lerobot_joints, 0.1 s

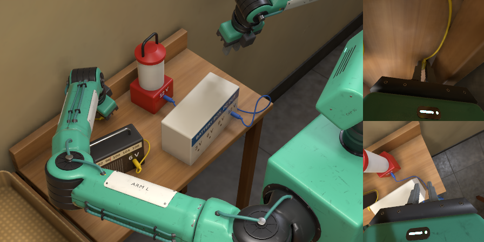R joints 102 49 -94 120 -99 88 -96, 552 -209 202, 31 -7 -95, -23 -97 -1, 22. L joints 85 24 -101 69 97 -59 -43, 745 94 16, 15 -29 -94, 99 10 12, 11. Torso joints 554. Base. Camera -210 737 1311, 46 -46 -76, -70 -71 1
{"right_j1.pos": 102.3, "right_j2.pos": 48.8, "right_j3.pos": -93.8, "right_j4.pos": 119.8, "right_j5.pos": -99.0, "right_j6.pos": 88.4, "right_j7.pos": -96.0, "right_grip.pos": 20, "left_j1.pos": 85.4, "left_j2.pos": 24.2, "left_j3.pos": -100.7, "left_j4.pos": 68.8, "left_j5.pos": 97.4, "left_j6.pos": -58.5, "left_j7.pos": -42.8, "left_grip.pos": 10, "t1.pos": 553.9, "forward.pos": 0.0, "left.pos": 0.0, "turn_left.pos": 0.0}

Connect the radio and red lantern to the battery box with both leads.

{"right_j1.pos": 102.4, "right_j2.pos": 48.9, "right_j3.pos": -93.7, "right_j4.pos": 120.0, "right_j5.pos": -99.0, "right_j6.pos": 88.5, "right_j7.pos": -95.9, "right_grip.pos": 20, "left_j1.pos": 86.2, "left_j2.pos": 24.7, "left_j3.pos": -100.5, "left_j4.pos": 70.1, "left_j5.pos": 97.0, "left_j6.pos": -58.8, "left_j7.pos": -41.3, "left_grip.pos": 0, "t1.pos": 553.9, "forward.pos": 0.1, "left.pos": 0.0, "turn_left.pos": 0.0}
